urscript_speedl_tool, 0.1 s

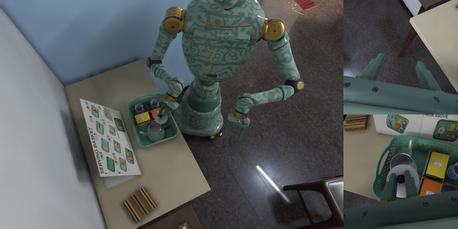R -61 1130 543, -42 77 -48, -76 -1 65, 17. L 339 1133 421, -19 77 -61, -96 -1 29, 68. Base. Camera 1310, 0 90 44, 100 0 0

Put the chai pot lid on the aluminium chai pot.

speedl(in_tool([0.051, -0.001, 0.088, 0.00, 0.00, 0.00]), a=5) # right
rq_move(254) # right
speedl(in_tool([0.000, 0.000, 0.000, 0.00, 0.00, 0.00]), a=5) # left
rq_move(97) # left
set_base([0.000, 0.000, 0.00])
